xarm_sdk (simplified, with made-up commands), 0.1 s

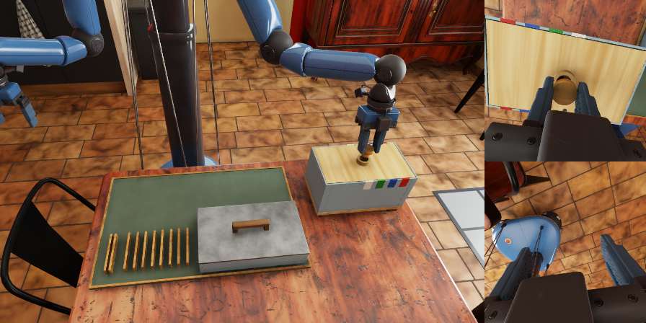R 364 -376 202, 0 0 -100, 0 -100 0, 94. L 384 668 213, 17 3 -98, 20 -98 0, 32. Base. Camera 1110 353 843, -71 -4 -70, -8 100 2
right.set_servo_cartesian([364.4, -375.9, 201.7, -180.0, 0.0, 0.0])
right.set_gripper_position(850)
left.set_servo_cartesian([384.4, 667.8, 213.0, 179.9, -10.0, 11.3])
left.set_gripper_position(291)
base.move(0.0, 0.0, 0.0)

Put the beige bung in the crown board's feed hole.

right.set_servo_cartesian([364.4, -375.8, 201.7, -180.0, 0.0, 0.0])
left.set_servo_cartesian([384.6, 666.8, 208.7, 179.9, -10.0, 11.3])
left.set_gripper_position(0)
base.move(0.1, 0.2, 0.0)
